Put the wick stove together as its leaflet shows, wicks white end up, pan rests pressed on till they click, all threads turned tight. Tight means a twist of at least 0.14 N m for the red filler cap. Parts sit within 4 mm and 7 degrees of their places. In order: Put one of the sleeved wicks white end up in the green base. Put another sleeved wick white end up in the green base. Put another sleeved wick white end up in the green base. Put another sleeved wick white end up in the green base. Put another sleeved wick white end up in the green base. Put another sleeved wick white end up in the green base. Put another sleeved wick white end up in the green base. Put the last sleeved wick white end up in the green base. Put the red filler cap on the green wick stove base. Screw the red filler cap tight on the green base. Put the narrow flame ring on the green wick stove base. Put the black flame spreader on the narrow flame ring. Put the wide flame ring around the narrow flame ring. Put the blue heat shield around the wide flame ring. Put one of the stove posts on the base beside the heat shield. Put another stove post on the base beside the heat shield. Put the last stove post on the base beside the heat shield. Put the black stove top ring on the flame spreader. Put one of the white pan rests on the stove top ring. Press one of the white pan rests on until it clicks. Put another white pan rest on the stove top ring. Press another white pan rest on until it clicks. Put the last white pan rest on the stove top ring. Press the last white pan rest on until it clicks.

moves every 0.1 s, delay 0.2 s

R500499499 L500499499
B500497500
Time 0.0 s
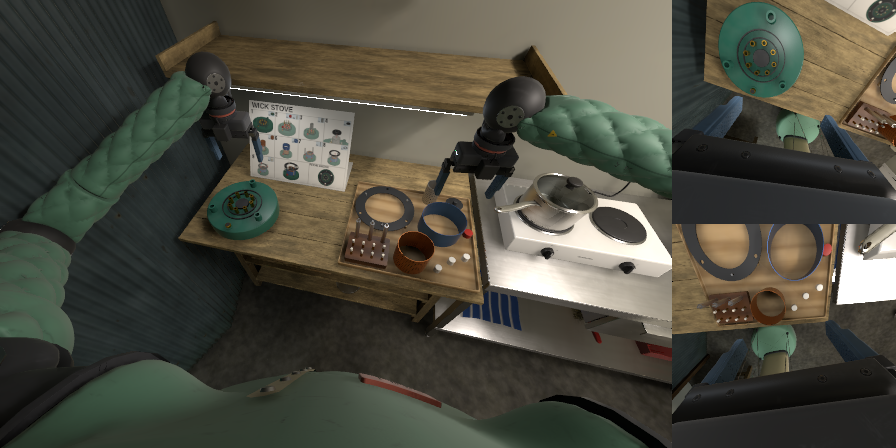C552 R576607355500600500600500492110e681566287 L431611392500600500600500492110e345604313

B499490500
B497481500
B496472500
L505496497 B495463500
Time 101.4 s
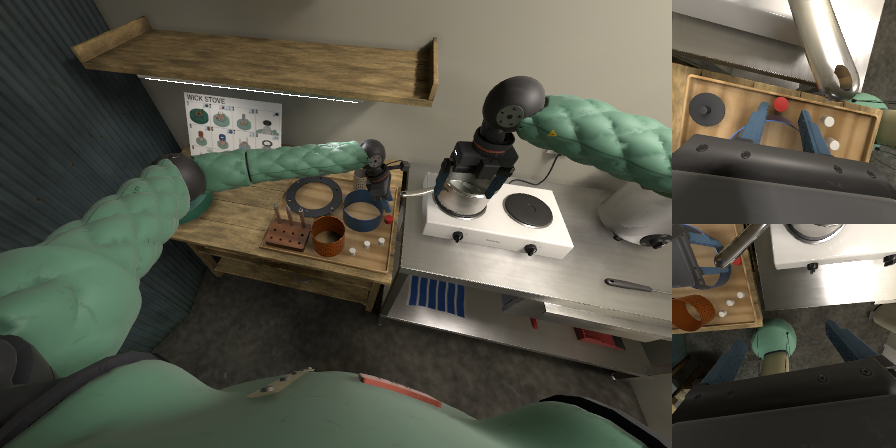C552 R575607354500600500600500492110e680566286 L545662393540591491478500403043e404597356

L502516498501500502500
L502519499501500502500
L503518498501500502500
L503516498501500503500
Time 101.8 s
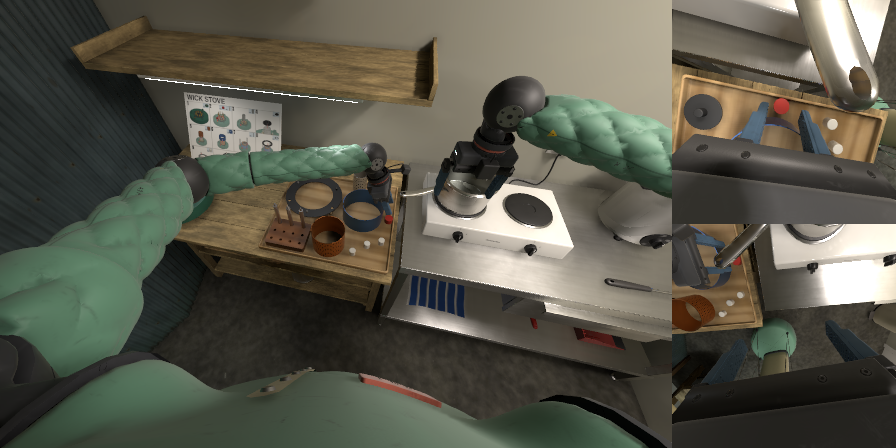C552 R575607354500600500600500492110e679566286 L546668393538592492478500403043e407600356

L502513499501499503500
L501513499501499503500e514502502
L501512498501500503500
L501511499501500503500
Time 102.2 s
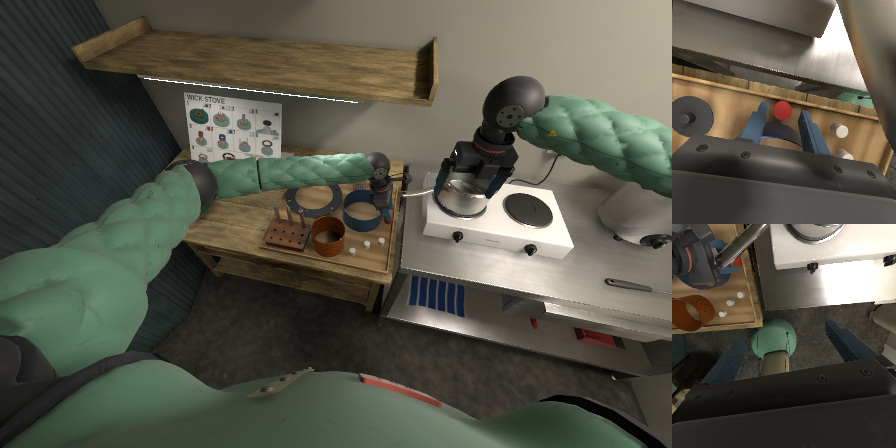C552 R575607354500600500600500492110e679566287 L548675392534594493478500402043e411602356

L500510499501500503500
L500508499501500503500
L499504499
hold
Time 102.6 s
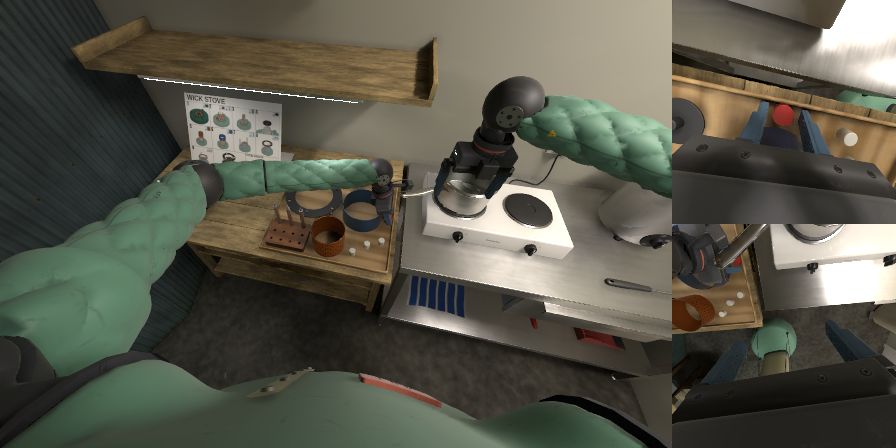C552 R575607354500600500600500492110e679566287 L548680392529595494478500402043e414602356

L499498499500500500500
L500498499500500500460
L499498499500500500460
L499499499500500500460
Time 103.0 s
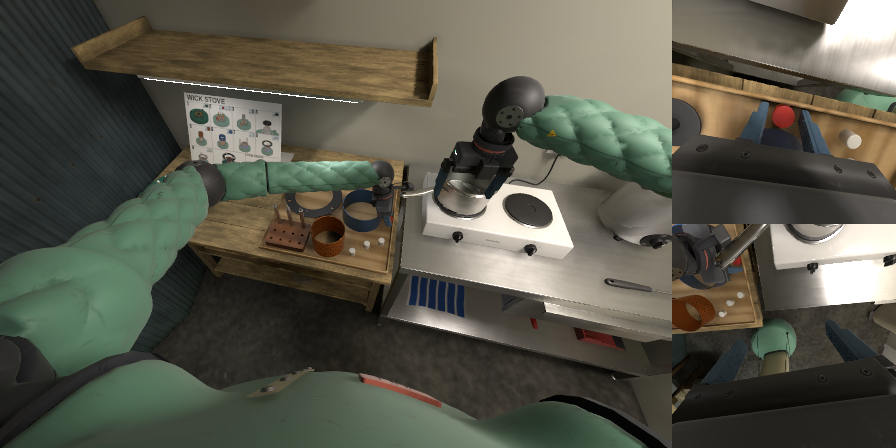C552 R575607354500600500600500492110e679566287 L548681392529596494478500402043e415602356

L499499499500500500463
hold
hold
hold
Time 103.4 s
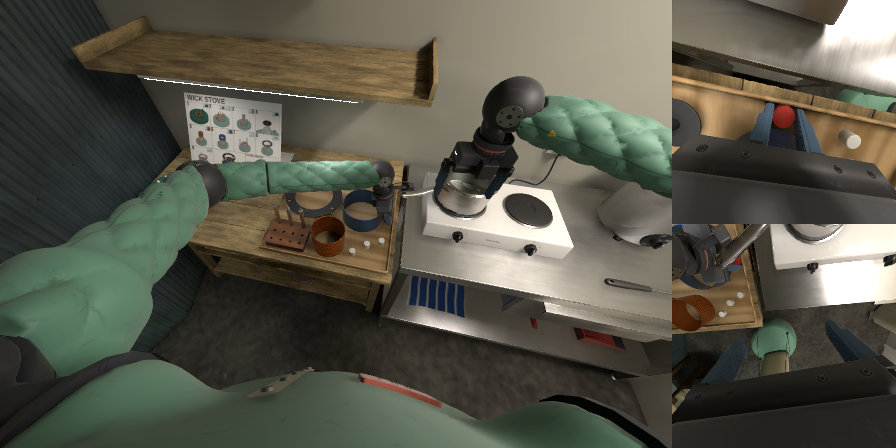C552 R575607354500600500600500492110e679566287 L548681392529596494478500402029e415603356

hold
L499494499500500499500
L498489499499500497500
L498486500499500496500
L497485499499500495500
L498482499499500494500
L498480500499500494500
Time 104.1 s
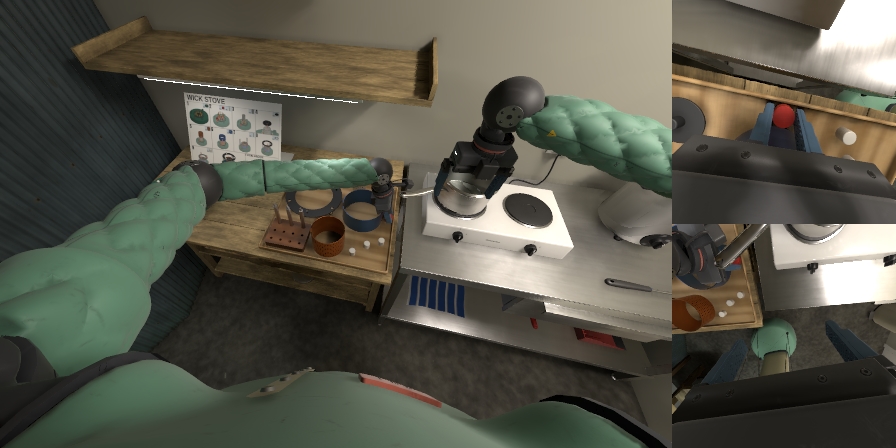C552 R575607354500600500600500492110e679566287 L548677392532594493478500402029e411602356

L498478499499500495500
L498476499499500496500e496495501
L498474499499500497500e497492503
L497471499499500497500e497491503
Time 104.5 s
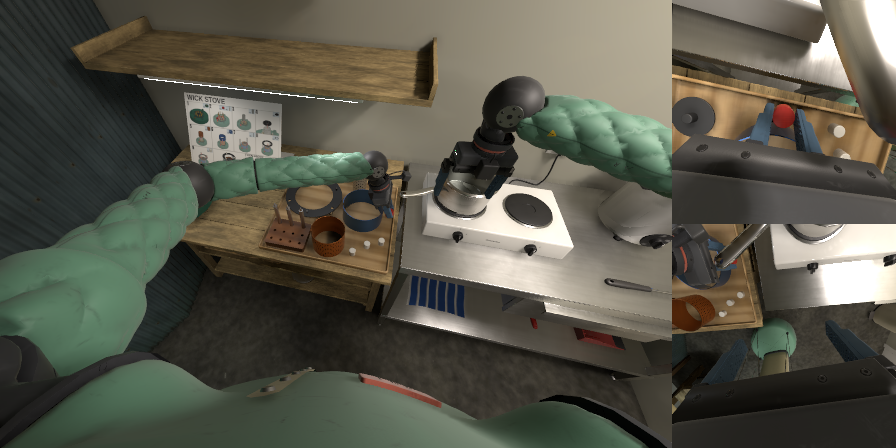C552 R575607354500600500600500492110e680566286 L548669392540591492478500402029e407601355

L491468500
L484467501
L479474502500498500500
L475484502500495500500
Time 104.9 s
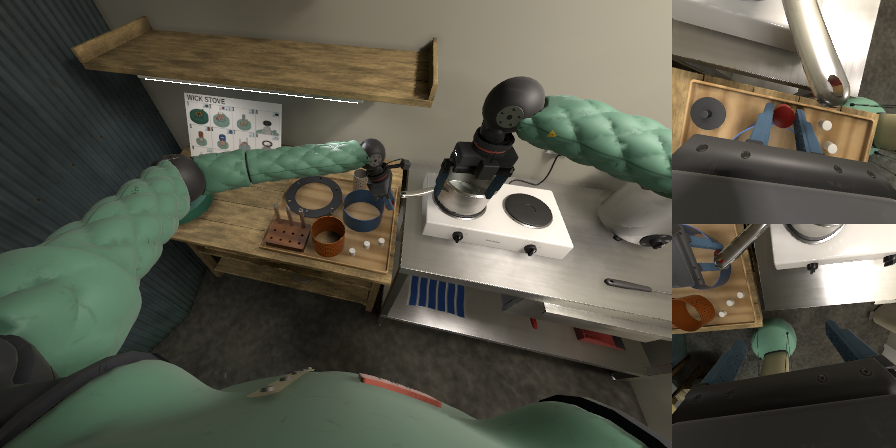C552 R575607354500600500600500492110e679566286 L545656393543590491478500402029e401595356

L467490503500491501500
L460494504499488501500e470495491
L452495504499486501500e464494487
L446496505499485502500e460493484
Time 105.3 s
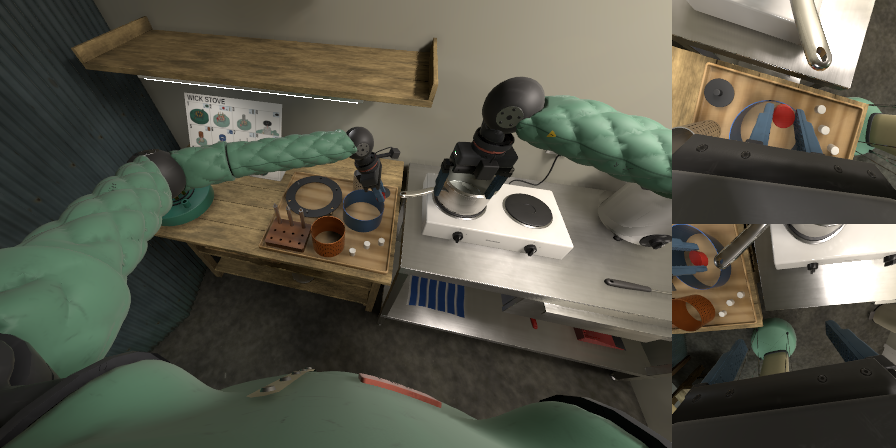C552 R575607354500600500600500492110e680566286 L533650394543590495488500401029e389592353

L444496505500485502500
L444496505500486502500
L443495506499486501500
L444496505499485501500
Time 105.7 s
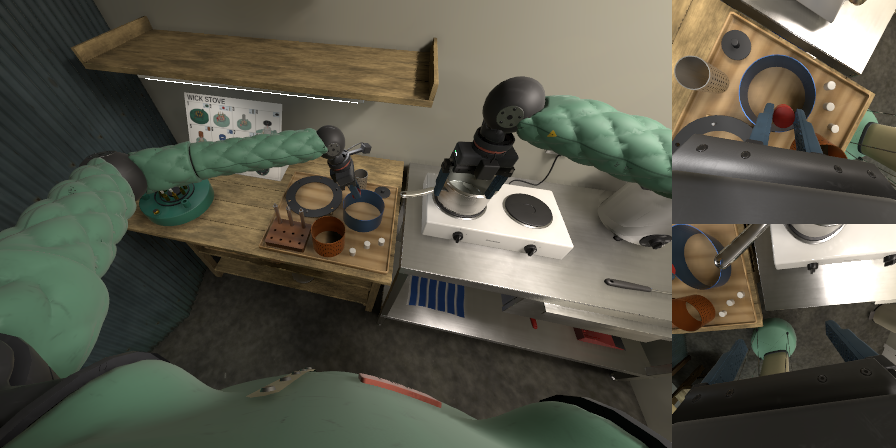C552 R575607354500600500600500492110e680566286 L508649397540591505513499401029e370589344

L444496505500485502500e466490478
L443495505500485502500e466488477
L443495506499486502500e468490476
L444496505499486501500e471491476
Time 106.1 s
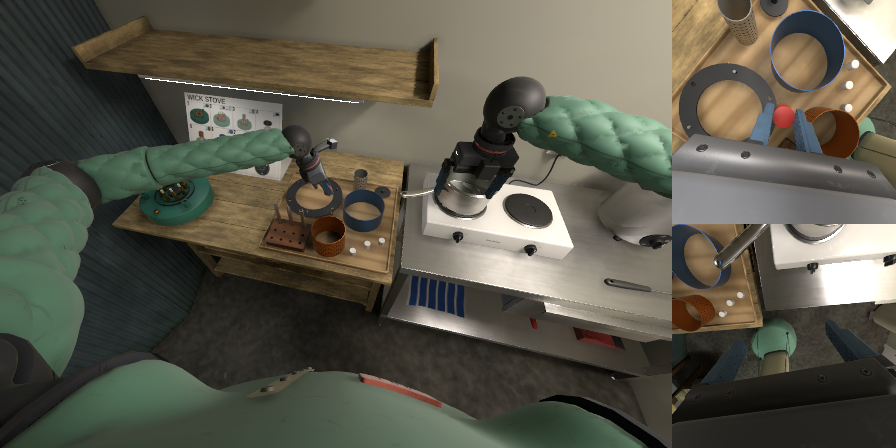C552 R575607354500600500600500492110e680566286 L484647399536592513535499406029e353584332

L443496505500485501500e472490475
L444496504500485502500e474490475
L445496503499485502500e476489476
L444496502499485502500
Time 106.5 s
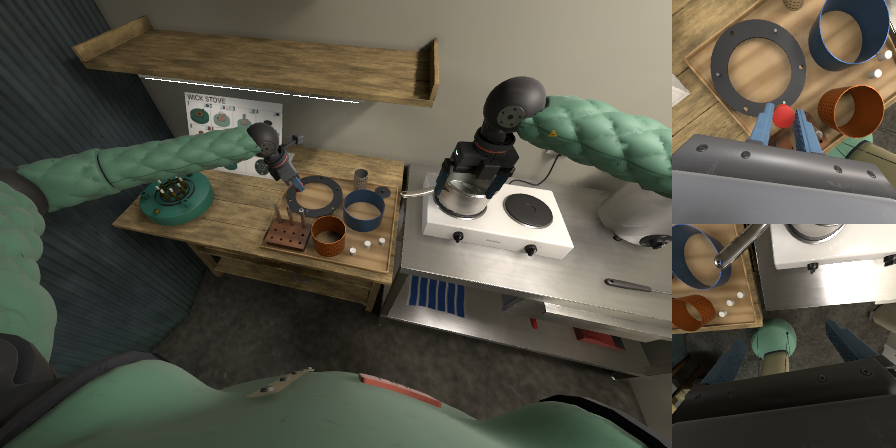C552 R575607355500600500600500492110e681566286 L460646402531593519554499416029e339579320

L444497501500486502500
L443497500500487501500
L443497499499488501500
L444497497499490501500
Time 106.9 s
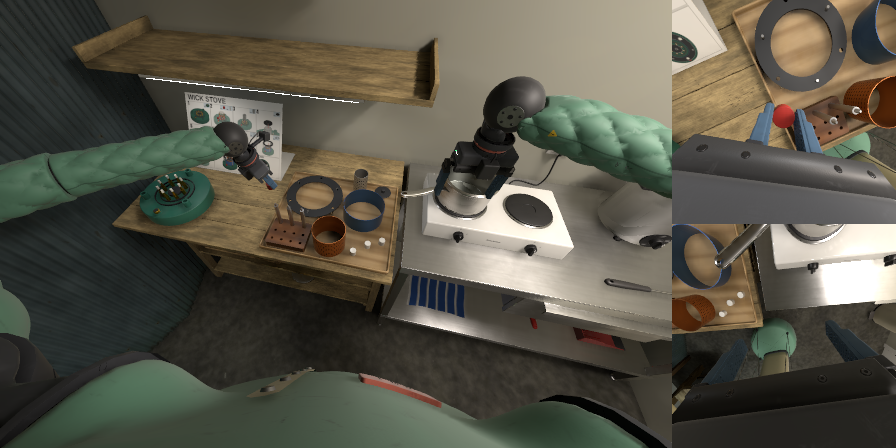C552 R575607355500600500600500492110e681566287 L438645403525594524569500428029e328574306

L445498496499491501500e483488474
L445498495500491501500e484486474
L446498494500491501500e485487474
L446498493499491500500e487488475
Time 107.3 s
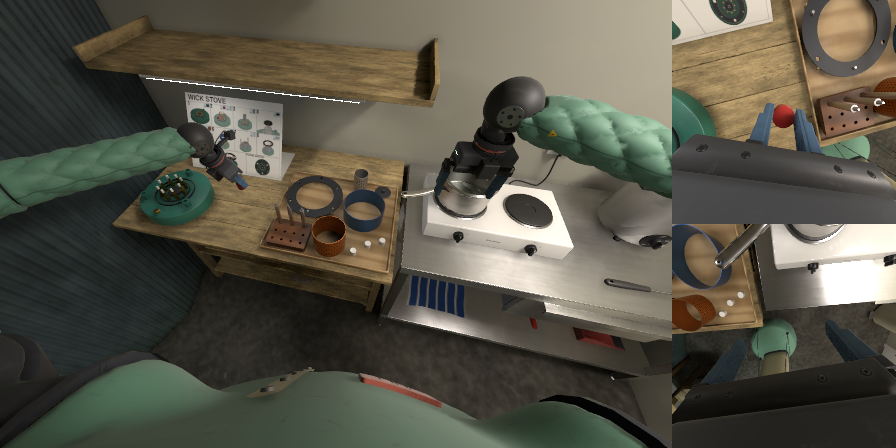C552 R576607355500600500600500492110e681566287 L414645402520594526579500439029e319567292

L446498493499491500500
L445498493499491501500
L446498493499491501500
L445498493499491501500
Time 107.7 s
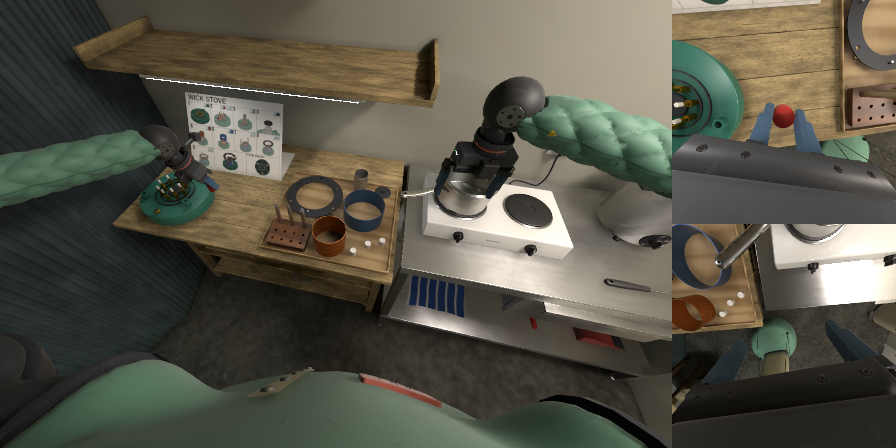C552 R576607355500600500600500492110e681566287 L390645399517595528587499451029e313561279

L446498493500491501500
L446498493500491501500
L445500493499489501500
L448503493499489501500
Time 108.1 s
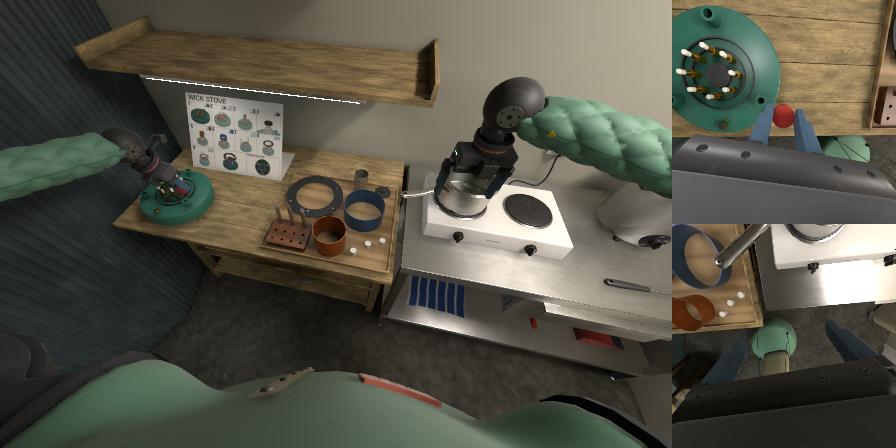C552 R576607355500600500600500492110e681566287 L366645396512595529593500463029e309556268

L454510494500491501500
L462519494500494501500
L475530496500497500500
L484536497
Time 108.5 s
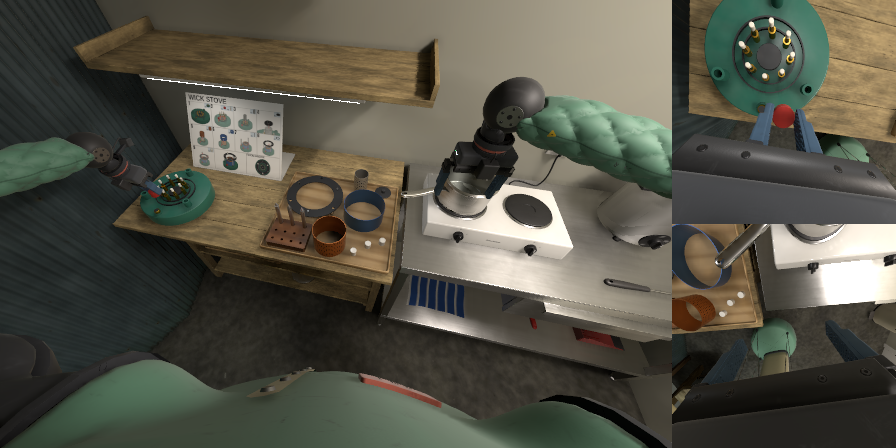C552 R576607355500600500600500492110e681566287 L345648394507595529597500476029e308553263

L494529498
L499517499
L501507499
hold
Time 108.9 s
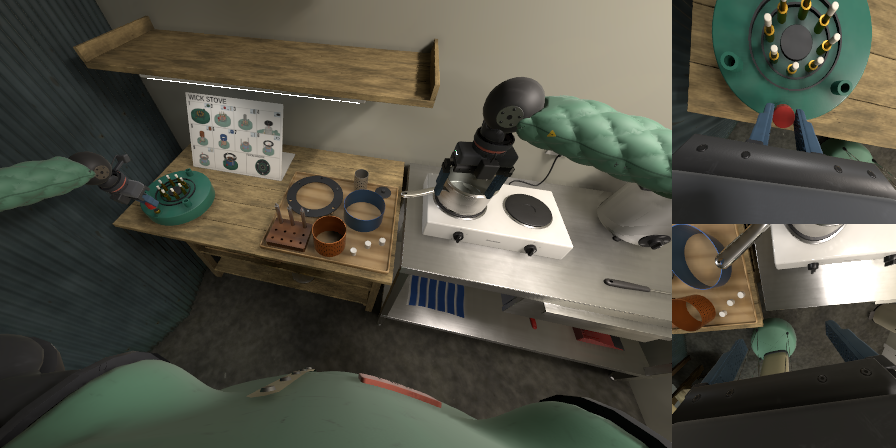C552 R576607355500600500600500492110e682566287 L339662393507596529598500478029e309556264

hold
hold
hold
hold
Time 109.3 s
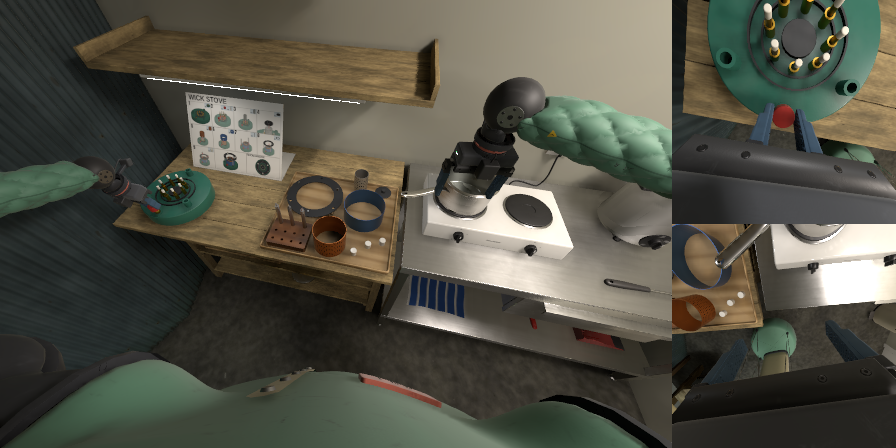C552 R576607355500600500600500492110e681566287 L339664393507595529598500478029e309557265

L502498499
L503497499
hold
hold
hold
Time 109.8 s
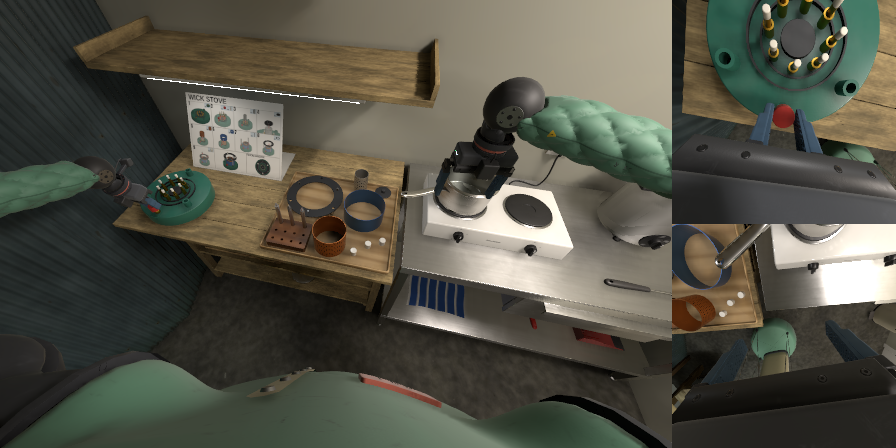C552 R576607355500600500600500492110e681566287 L339663393507595529598500478029e309557265

L500500499
L500502499
L500505499
L501507499
L501504499
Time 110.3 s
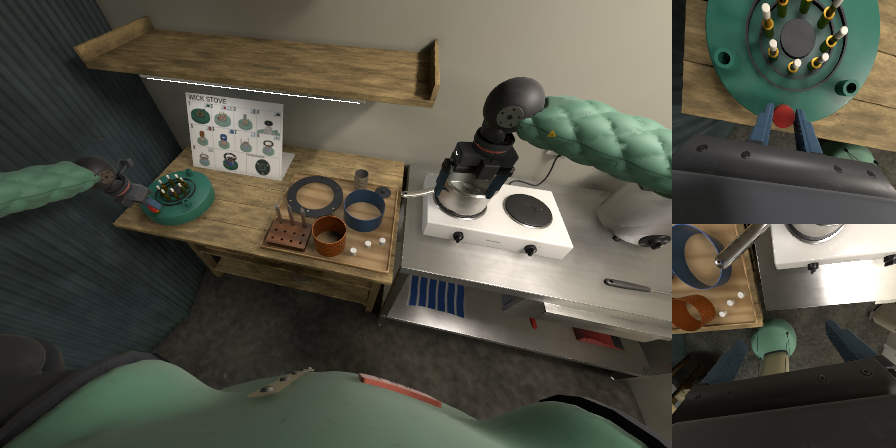C552 R576607355500600500600500492110e681566287 L339664393507595529598500478029e309557265

hold
hold
hold
hold
hold
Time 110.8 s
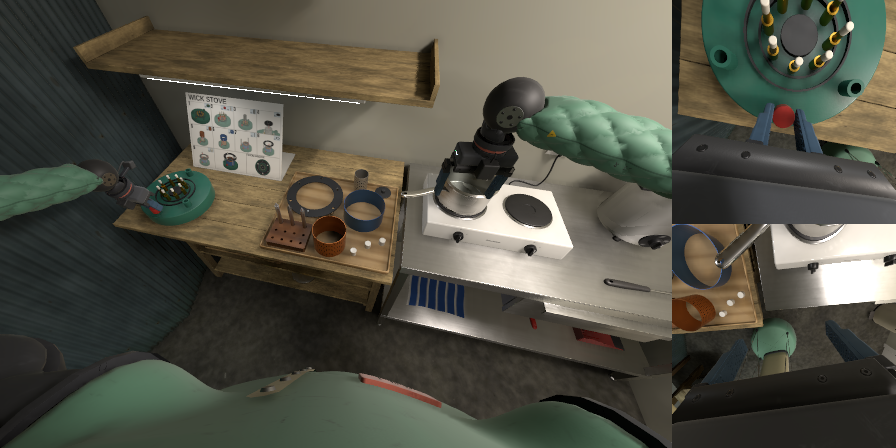C552 R576607355500600500600500492110e681566287 L339666393506595529598500478029e309558266

hold
hold
L501498499
L501497499500500500511
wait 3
L500498498499500500500
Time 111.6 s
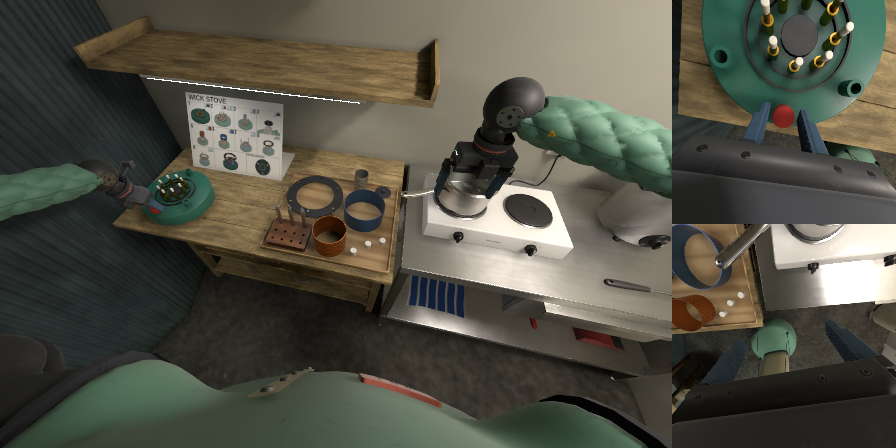C552 R576607355500600500600500492110e681566287 L339666393506595529598500478040e309558266

L500499498495500501500
L501499498490500502500e506508521
L501500498487500503500
L501499498486500504500
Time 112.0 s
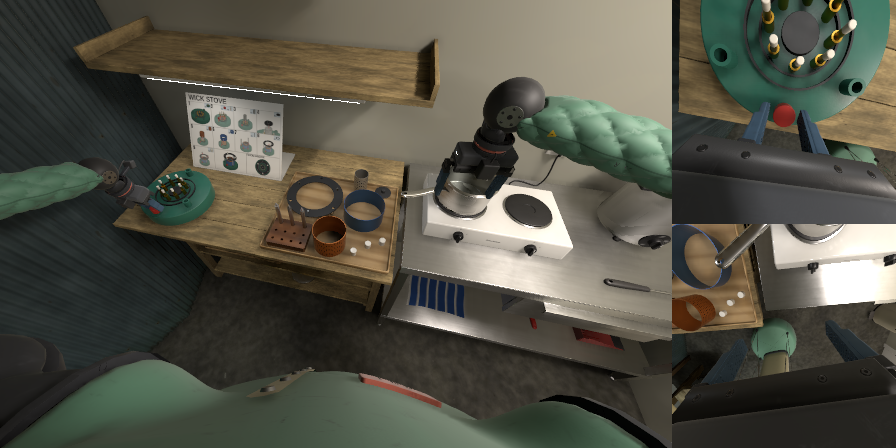C552 R576607355500600500600500492110e681566287 L339666393505597522598500478040e310559269

L501501497486500504500
L501499497488497503500
L500499497493479501500
L501498498498460500500
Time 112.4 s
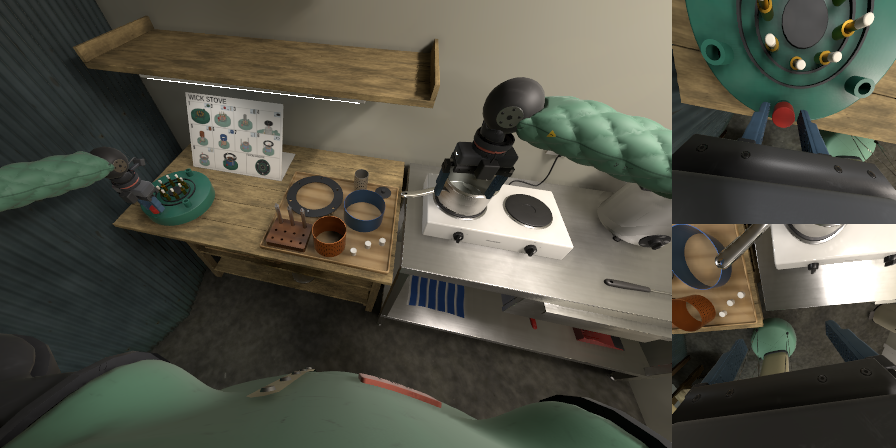C552 R576607355500600500600500492110e681566287 L339667392500600501599500483040e312562276

L501498498500451500500
L501498499500451500500
L500498500500451500500e503503508
L501498499500449500500
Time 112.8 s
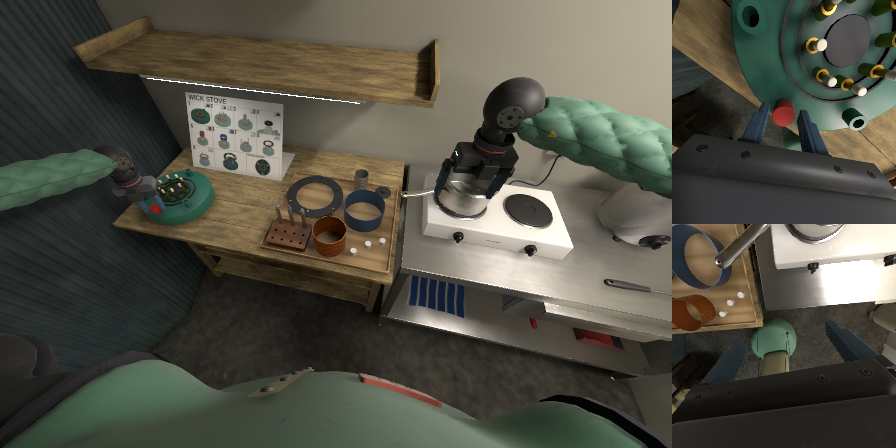C552 R576607355500600500600500492110e681566287 L339667392500600500585500552040e313563277

L501498499500450500500
L501499498500450500500
L501498499500450500500
L500497499500450500500
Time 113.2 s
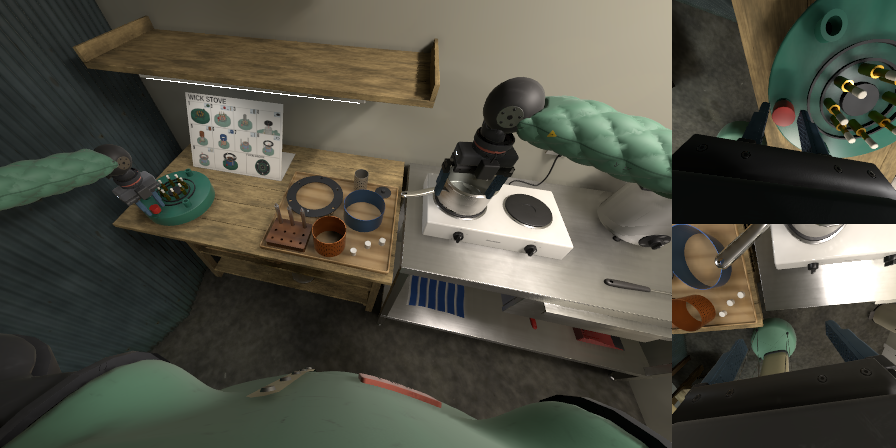C552 R576607355500600500600500492110e681566287 L339667392500600500527500596040e313563277

L500498499501451500500e502501506
L501498499501449500500
L501497499500450500500
L501498499500453500500
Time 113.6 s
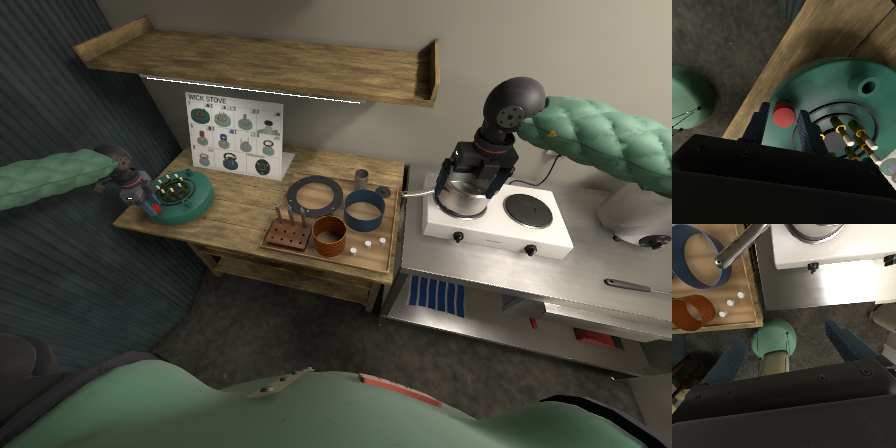C552 R576606355500600500600500492110e681566287 L339667392500600500455500589040e313563277

L501498499500470500500
L501498499
hold
hold
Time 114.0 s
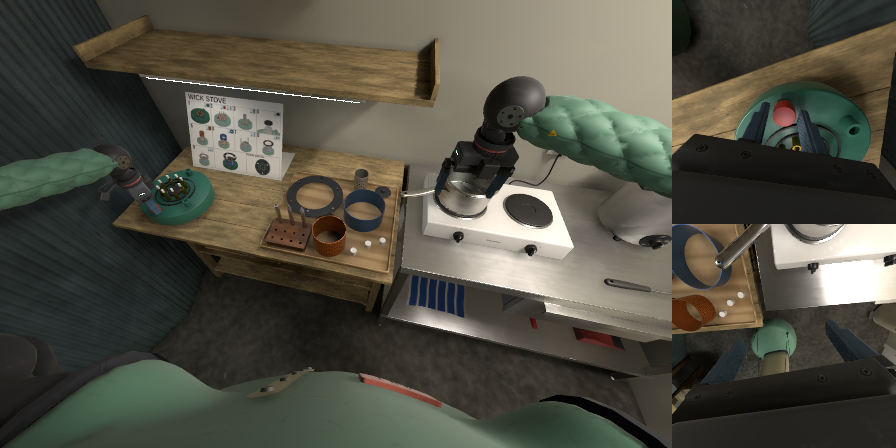C552 R576606355500600500600500492110e681566287 L339667392500600500427500568040e313563277

hold
L501498499500500500460
hold
hold
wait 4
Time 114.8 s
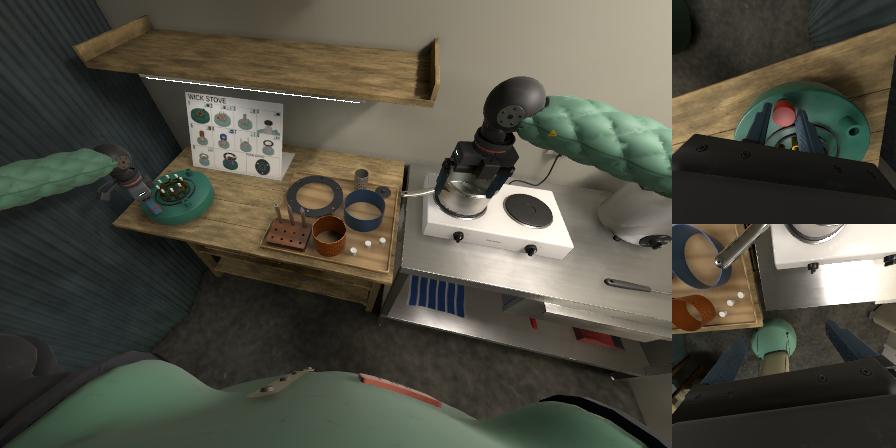C552 R576607355500600500600500492110e681566287 L339667392500600500427500568029e313563277

L501499498
L501500498
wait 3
L501501498500522500500
L501501498500545500500
L501501498500554500500
L501501499500554500500e503501508
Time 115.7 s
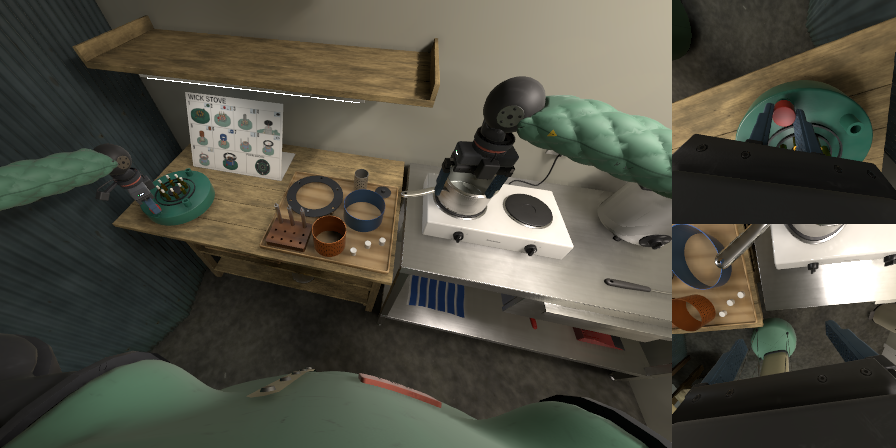C552 R576607355500600500600500492110e681566287 L339667392500600500452500588029e313563277

L501501499500555500500
L501501499501556500500
L501501499501556500500
L501501499500555500500
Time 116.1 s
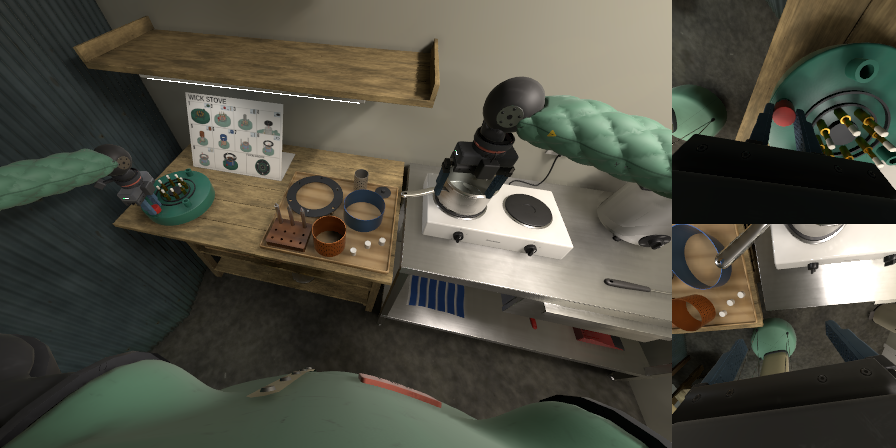C552 R576607355500600500600500492110e681566287 L339667392500600500520500598029e313563278

L501501499501555500500
L501501499501555500500
L501501499500555500500e503502508
L501501499500554500500
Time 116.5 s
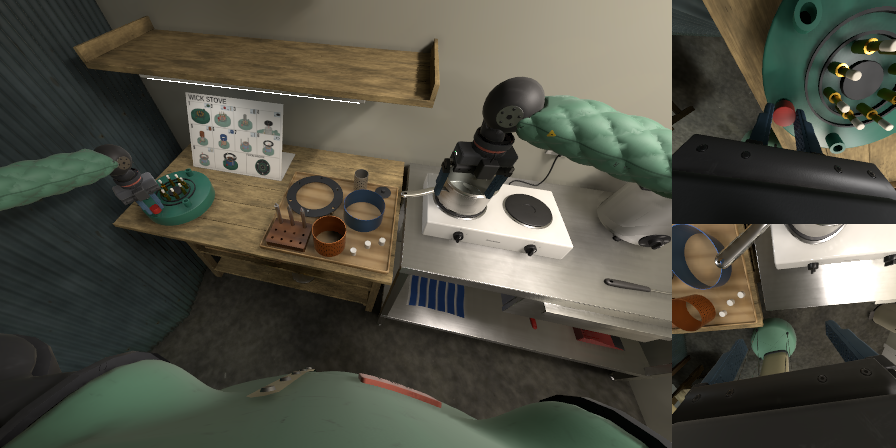C552 R576607355500600500600500492110e681566287 L339667392500600500585500552029e313563277

L501501499500554500500
L501501499500555500500
L501501499500556500500
L502501499500555500500
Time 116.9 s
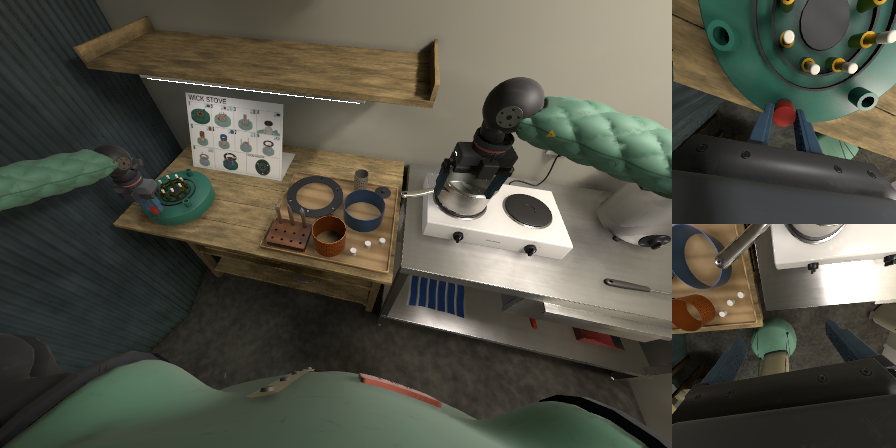C552 R576607355500600500600500492110e681566287 L339667392500600500597500474029e313563278

L502501499501556500500e502501506
L502501499501555500500
L502501499500555500500
L502501499500555500500
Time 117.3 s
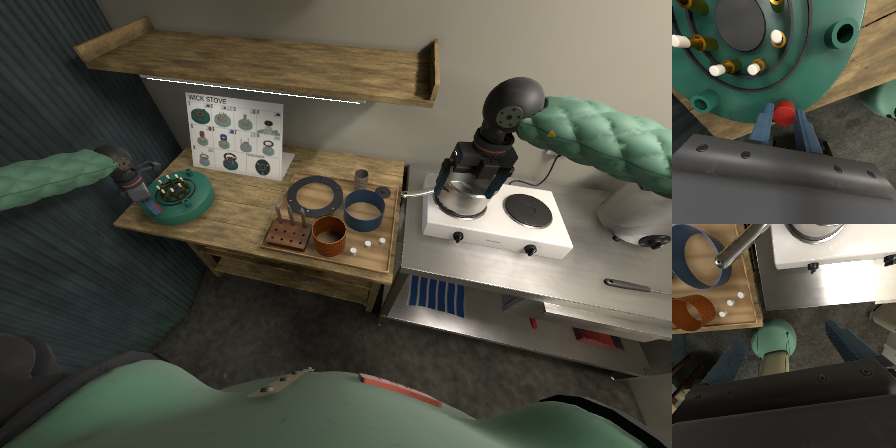C552 R576607355500600500600500492110e681566287 L339667392500600500548500412029e313562278

L502501499501555500500
L502501499501551500511
L502501499500534500500
hold
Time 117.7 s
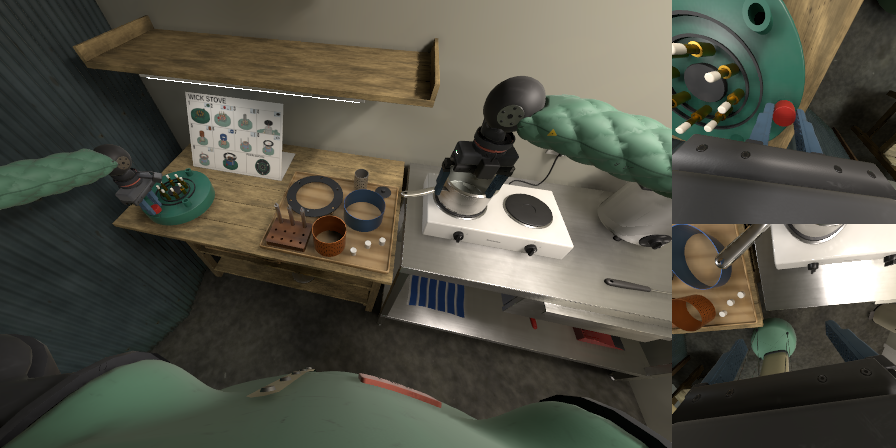C552 R576606355500600500600500492110e681566287 L338667392500600500462500408029e313563278

hold
L501497498501497500500
L501497498501479500500e502499506
L500497499500459500500
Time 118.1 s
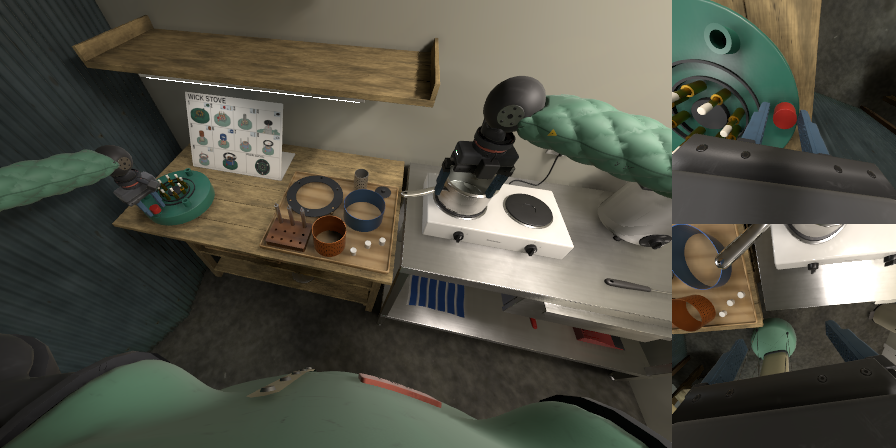C552 R576606355500600500600500492110e681566287 L339668392500600500453500412040e313563277

L500497500500450500500
L501499499500449500500
L501499499500448500500
L501499499500448500500
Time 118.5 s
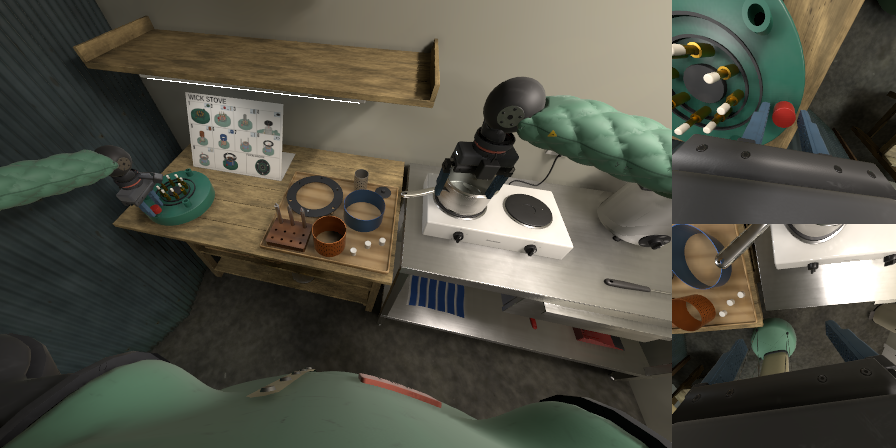C552 R576607355500600500600500492110e681566287 L339668392500600500519500402040e313563277

L501498499500448500500
L501498498500448500500e503503508
L501498498500448500500
L501497499500449500500
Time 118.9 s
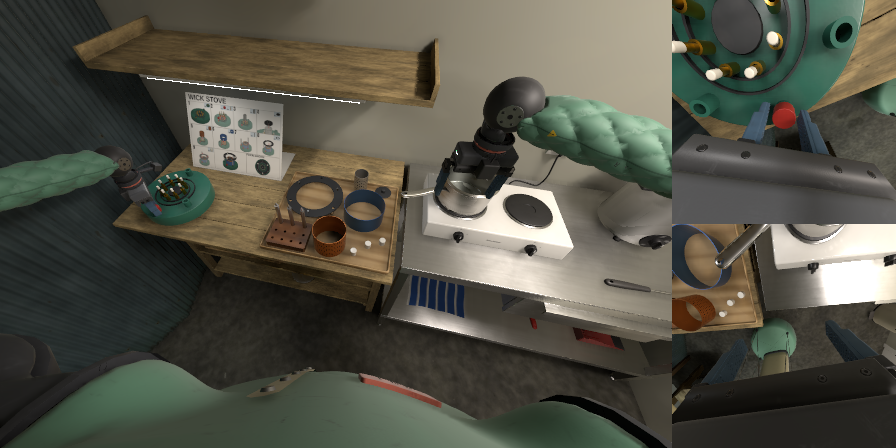C552 R576607355500600500600500492110e681566287 L339668392500600500582500443040e313563277

L501498499500448500500
L501498499500448500500
L500498499500449500500e503503508
L500498499500449500500
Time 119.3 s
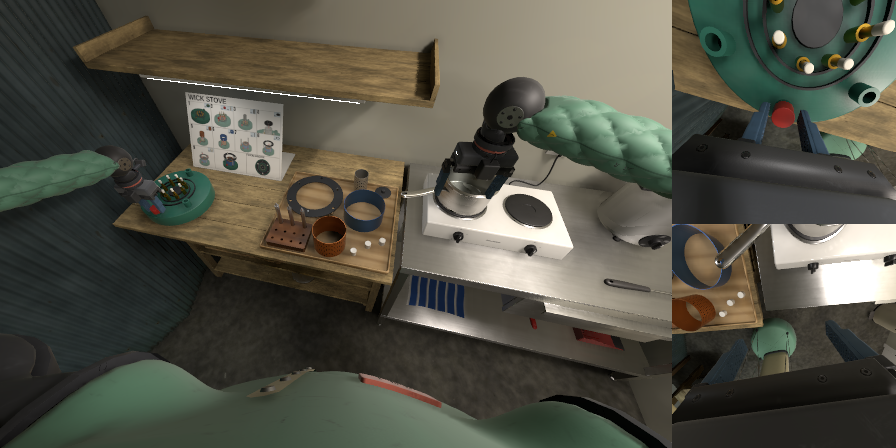C552 R576607355500600500600500492110e681566287 L339668392500600500599500517040e313564277

L501498499500448500500
L501498498500448500500
L501498499501449500500
L501498499501449500500
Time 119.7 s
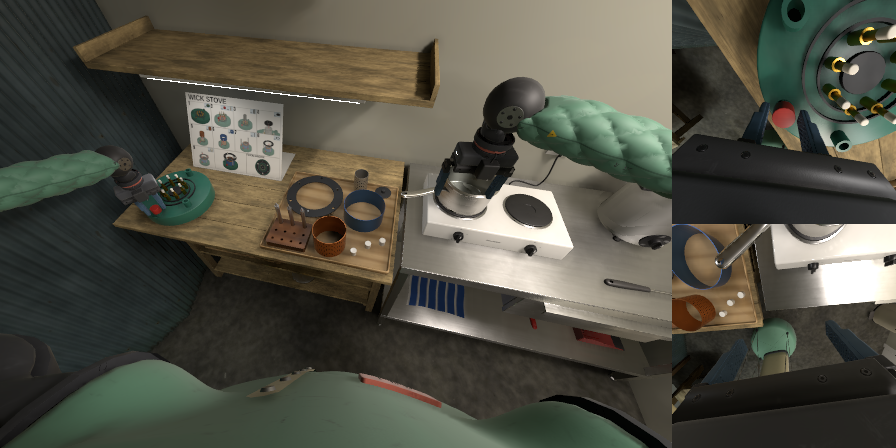C552 R576607355500600500600500492110e681566287 L339668392500600500559500581040e313564277

L501498499500449500500e503503508
L500498499500448500500
L501498499500448500500
L501498499500449500500
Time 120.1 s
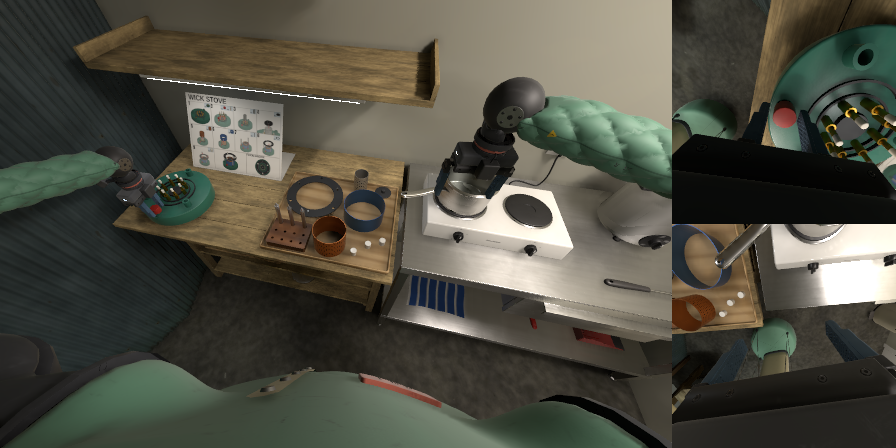C552 R576607355500600500600500492110e681566287 L339668392500600500496500600040e313563277

L501497499501449500500
L500498498501453500500e502503505
L500498499500469500500
hold
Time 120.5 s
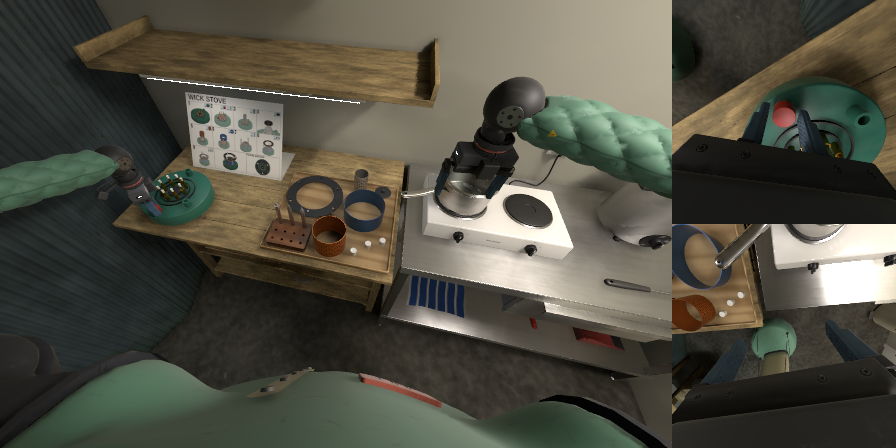C552 R576607355500600500600500492110e681566287 L339668392500600500423500563040e313564277

hold
L501498499500500500460
hold
L501498498
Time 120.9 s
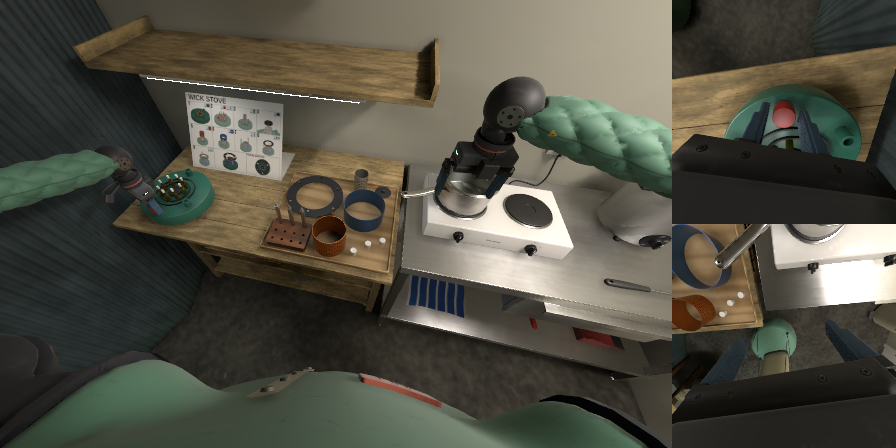C552 R576607355500600500600500492110e681566287 L339668392500600500417500555040e313564277

hold
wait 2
L501498498500522500500
L501498498501543500500
L501498498501552500500
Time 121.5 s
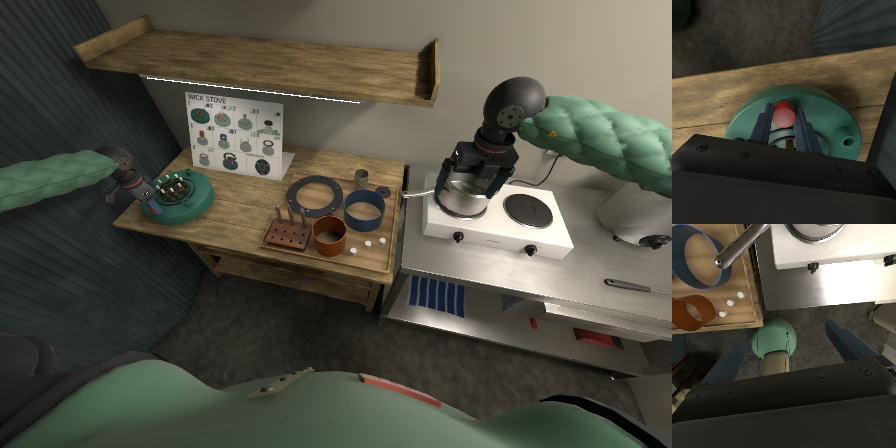C552 R576607355500600500600500492110e682566287 L339668392500600500423500564029e313564277

L501498498500552501500e503500509
L501498499500553501500
L501498499501553500500
L501499499501551500500
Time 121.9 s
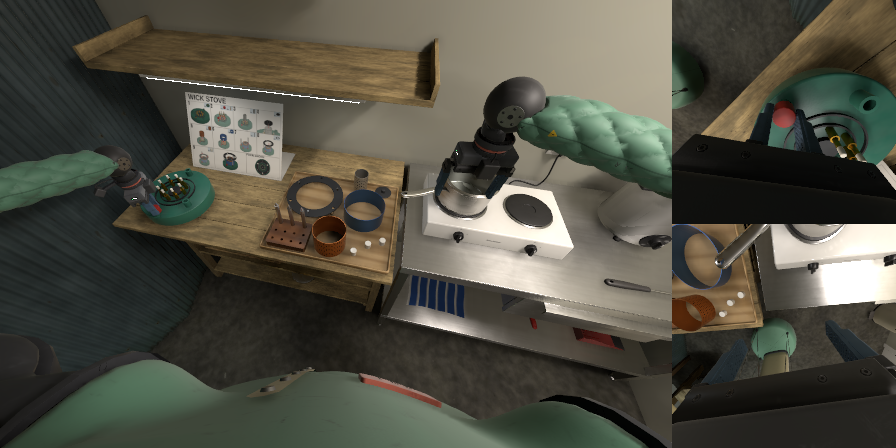C552 R576607355500600500600500492110e682566287 L339668392500600500481500598029e313563277

L500499499501552500500
L501499499501552500500
L501499499501552500500
L501499499501551500500
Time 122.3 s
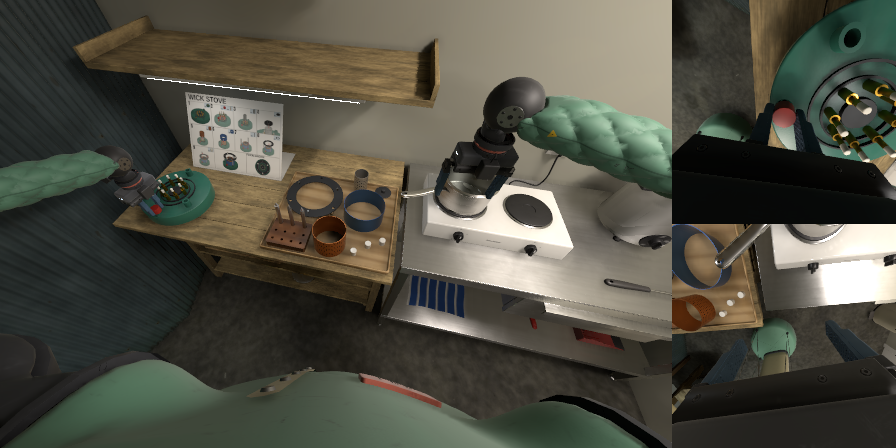C552 R576607355500600500600500492110e681566287 L339668392500600500555500583029e313564277

L501499499501551500500e502500506
L501499499501552500500
L501499499500551500500
L501499500500552500500
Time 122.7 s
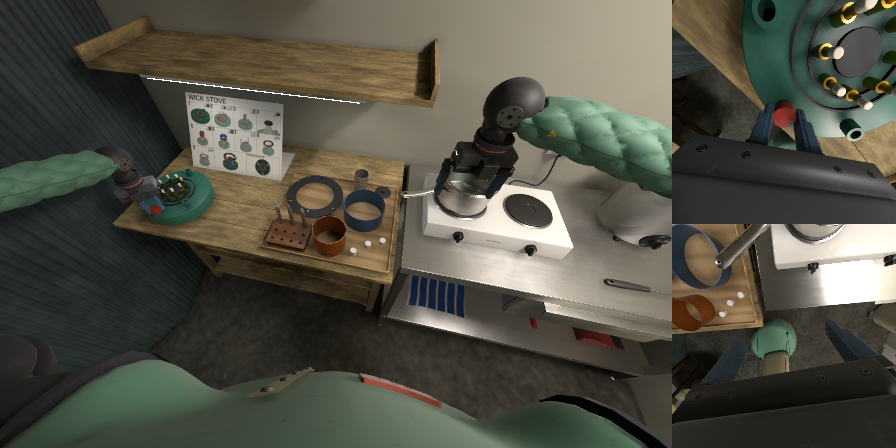C552 R576607355500600500600500492110e681566287 L339668392500600500598500522029e313563278

L501499500501552500500
L502499499501552500500
L502499499500552500500
L502499499500553500500e503502508
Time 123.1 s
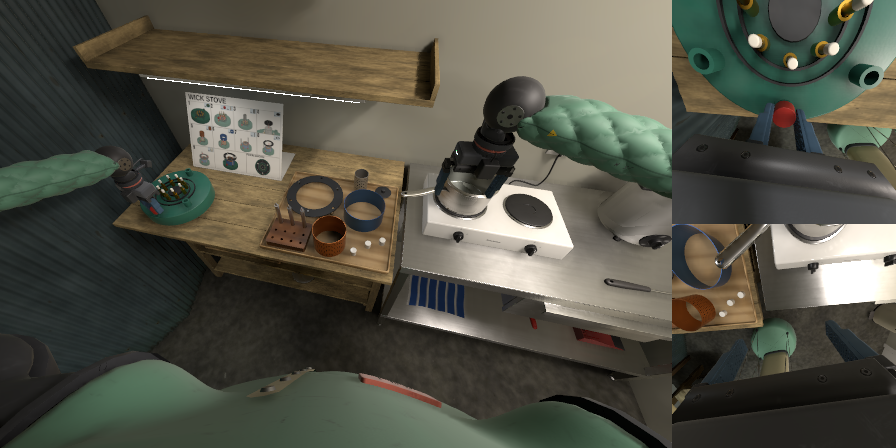C552 R576607355500600500600500492110e681566287 L339668392500600500580500441029e313563278

L502499499500552500500
L502499499500551500500
L502499499500552500500
L502499499500552500500
